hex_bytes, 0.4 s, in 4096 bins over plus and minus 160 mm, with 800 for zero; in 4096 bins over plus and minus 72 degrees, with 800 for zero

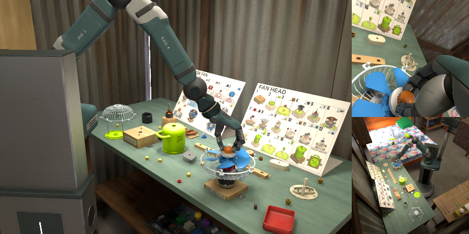R 175 454 972, 0 100 1, 100 0 -7, 20, tips 15 29 124, 21 65 125, 4 65 125. Base. Camera 615, 0 33 94, 100 0 0

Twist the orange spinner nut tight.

7F78087F97D592C99AF228068317E88017DA7F07FB7E57F1800800800
